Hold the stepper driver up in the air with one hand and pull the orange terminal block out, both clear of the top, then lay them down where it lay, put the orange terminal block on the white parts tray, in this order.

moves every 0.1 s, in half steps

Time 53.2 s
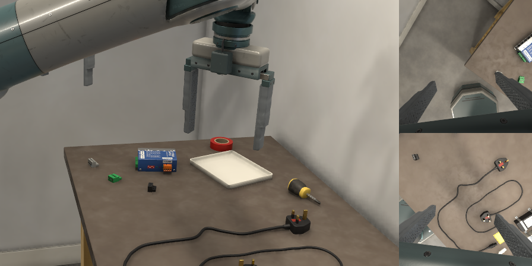C521 R515595503500600500589500454128e498513421 L420604613500600500589500454128e337549599

R497498499 L497498499500500500496
R494498507500498500500 L500494491502500499500
R489496520502496499500 L504488479507500497490
R479496546504490498500 L512476453514500492500
R466496576507486497500 L521464428521498489488
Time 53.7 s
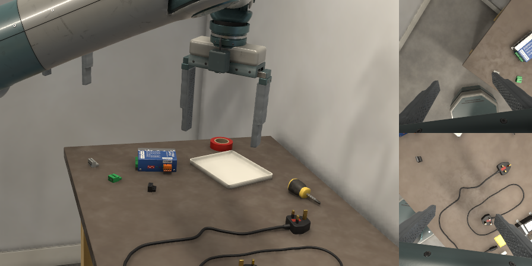C521 R513595508500600501590500457128e498512423 L422602609502600505589500455103e336548599

R457494602509480496500 L528452405529498485500
R449496618511478495500 L535444391532498484489
R448496625512476497500 L536440384534498483500
R445496629514474496500 L539440380535498480488
R446496631514474496500 L538438378536498482500e557440460
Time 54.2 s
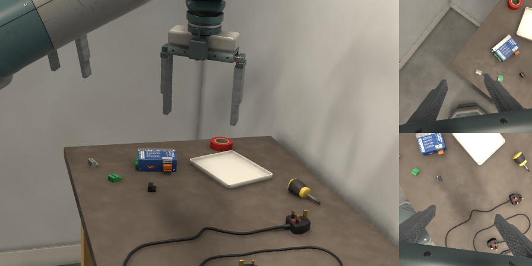C521 R504595533502600508596500473128e496505443 L430591586514595529590500456079e340539596

R446494631514474496500 L537438379536498482488e565434450
R444494632514474498500 L537436379536498482500e575428437
R444494632514474498500 L537438379536498482489e577410421
R444494632513474499500 L537436379536498482500e580400404
R444494632513474499500e490522601 L537436379536498482488e577384381
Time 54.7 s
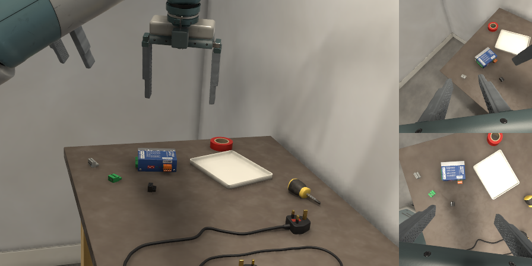C521 R493594560502599516600500491128e492502465 L438578561525581553591500458045e355521582

R443494630515474500500e492536597 L537436379535498485500e576390369
R444496627515476500500e491538594 L535436380535500485500e568388350
R457496602512480501500 L527448403527500488500
R473496562 L514468442e536478438
R487496525504496500500 Le525530498
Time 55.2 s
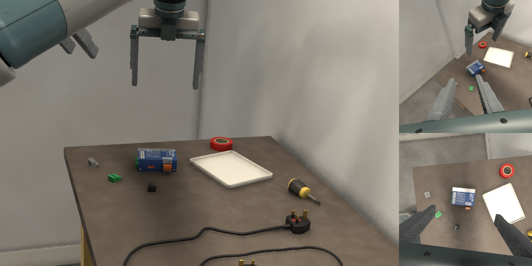C521 R484594581498597523600500506128e490507483 L445567541531566569591501459044e368502556

R493496510 L498496496501500497500e523560527
Le523568532
R496496502502500499500 L498496496502500499493e524564524
R489496520504496498500 L505486476507500497500e524518485
R479496542504490500500 L510476454513498494500e525478448
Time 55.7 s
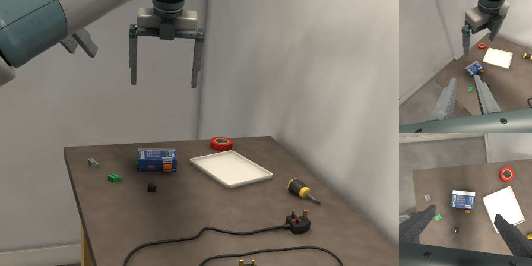C521 R483594584498597525600500507128e490507484 L445566539532564570591500459037e373512560

R479496542 L509476455515498494500
R485496526 L503484472
R493498510502498499500 L499492492504500498500
hold
hold
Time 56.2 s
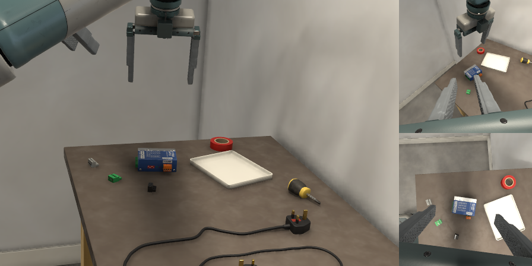C521 R481594589497597526599500510128e488509488 L447564535533560573591500459037e375508552

L497498497
hold
R497496497
R497494497 L495496498
R494494496 L494496496
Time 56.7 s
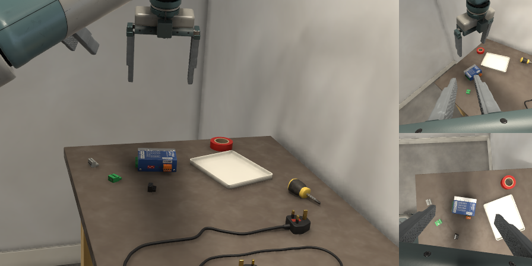C521 R481594588497597526599500510128e488508488 L446564534533560573591500459037e375508552

hold
hold
hold
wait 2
R497504499e500512504 L497506499e501510502
R497516499e500524504 L497518499e501522502
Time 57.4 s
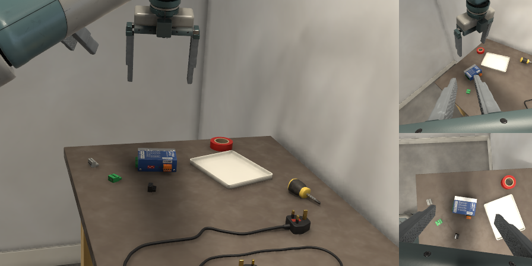C521 R481593588497597526599500510128e488508488 L446564534533560573591500459037e375508552

R497532499e500540504 L497534499e501538502
R497548499e502552505 L497548499e502550504
R497560499e503560507 L497560499e504558505
R497558499e502558505 L496558500e503558503
R497554499e501558506 L496554500e502556504
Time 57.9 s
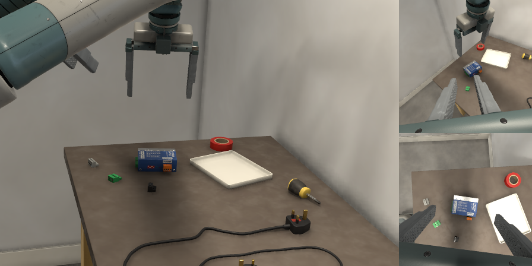C521 R481604588497597526599500510128e488518488 L446574534533560573591500459037e376517552

R497550499e500556504 L497550499e501556502
R496550500e500558504 L497550499e501556502
R497550499e500558504 L497552499e501556502
R497548499e502558504 L497550499e499554503
R497548499e502556504 L497550499e499554503
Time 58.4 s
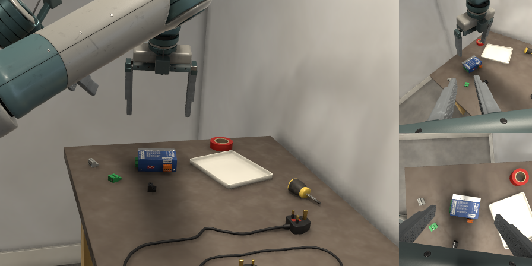C521 R481615588497597526599500510128e488529488 L446586534533560573591500459037e376528552

R497548499e502556504 L497548497e499554503
R497548499e500556504 L497548497e499554503
R497550499e500558504 L497550497e501556502
R497550499e500558504 L497552499e501556502
R497550499e502558504 L497550499e499556503
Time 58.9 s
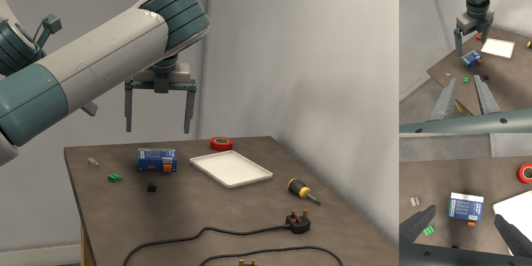C521 R481626588497597526599500510128e488540488 L446596534533560573591500459037e376539552

R497546499e499556503 L496546500e499552503
R497536499e499552503 L496536500e496546502
R497520499e499536503 L496522500e496532502
L497508499
hold
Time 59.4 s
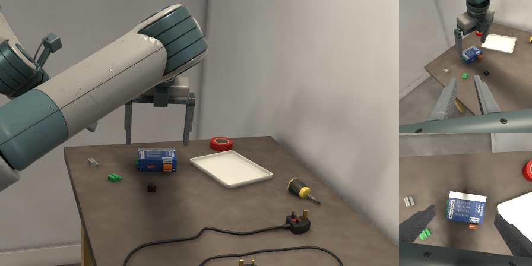C521 R481633588497597526599500510128e488548488 L446604534533560573591500459037e375547552

hold
hold
R497502499
R496506502
R496514502
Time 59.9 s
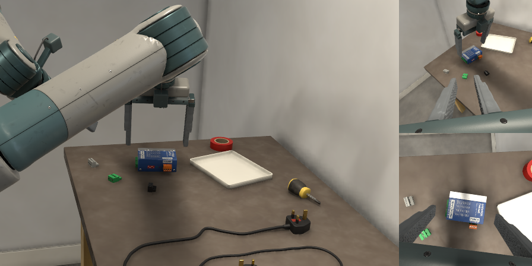C521 R481634588497597526599500510128e488548488 L446604534533560573591500459037e375547552

R496528506
R495540509
R493552514
R493556514
R492550512e506536524
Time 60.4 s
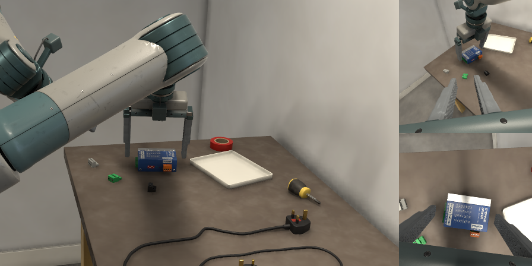C521 R480643591497597526599500510128e488552492 L446604534533560573591500459037e375547552

R493540510e508534518
R494524507
hold
hold
R497498499500500500460
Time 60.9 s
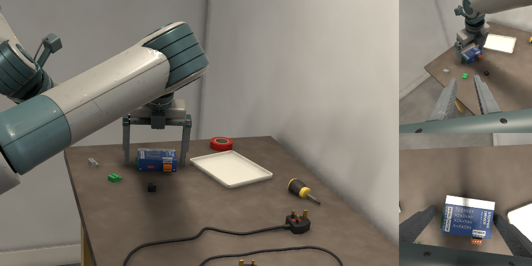C521 R480648592497597526599500510128e489556494 L446604534533560573591500459037e376547552

R497498499500500500460
R497498499500500500460
R497498499500500500460
R497498499500500500490
R497498499500500500490
R497498499500500500490
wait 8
R498490501
R497480499
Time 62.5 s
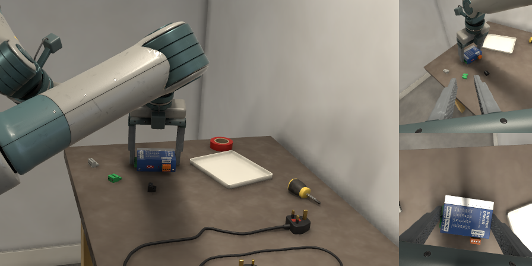C521 R480648592497597525599500510101e489556494 L446604534533560573591500459037e376547552

R494462496500502500500
R487444490499506498500e494482492 L497498499
R474432481496514500500e493476488 L499500507e496498502
R460432469493524499500e491474489 L503504516e491490504
R447434458489532500500e492472491 L511510535e485482505
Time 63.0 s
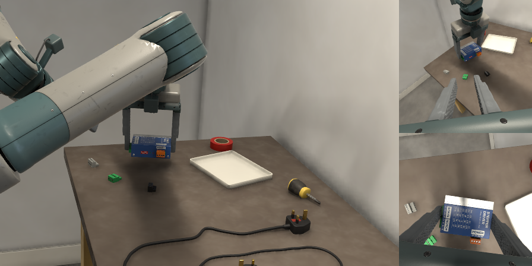C521 R476637589500597523600500501101e488551491 L447604536533560573591500459037e375547552

R434440450487538499500e490478493 L518516547e480476504
R430440445486542502500e491482495 L524520559e479478507
R428442444484544503500e493488499 L526522565e485494515
R430444445486542504500e495492502 L524522566e490510526
R434450450486538504500e497498503 L523522562e494522531
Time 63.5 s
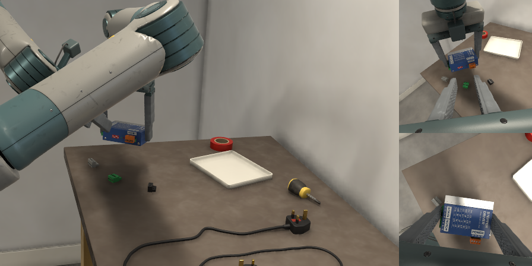C521 R462625578504599513596500471101e486546489 L452609548532560573591500459037e371544554

R448460462491530504500e498502505 L518518551e496520526
R462470473493522503500e500504504 L513512536
R478482484
hold
L498498501
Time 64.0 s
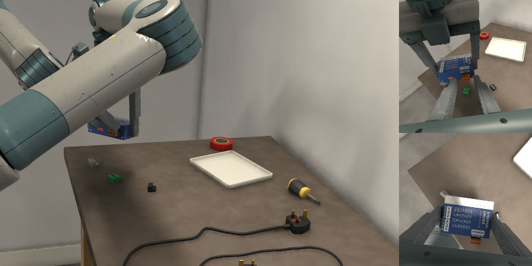C521 R456621573504600508591500459101e486546489 L455611554533560573591500459037e371546557

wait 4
L498498501
hold
hold
L497500503
L499502507
L501508513
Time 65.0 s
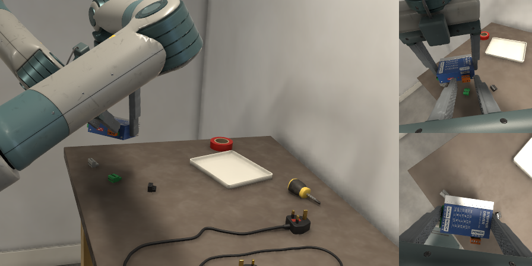C521 R456621573504600508591500459101e486546489 L455612555533560573591500459037e371546558

L505512517
L507516521
L506518524
L504514518
L501510513
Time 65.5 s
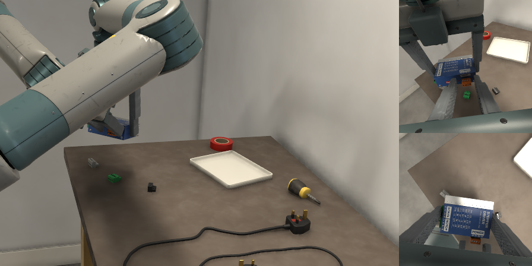C521 R456621573504600508591500459101e486546489 L457615560533560573591500459037e371549560

L501504506
hold
hold
L497498499500500500463
hold
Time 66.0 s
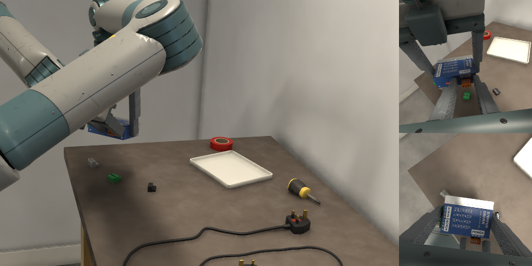C521 R456621573504600508591500459101e486546489 L457616561533560573591500459021e371550561

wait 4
L494496496
L492496492
L490496487
L488494481
L485494476
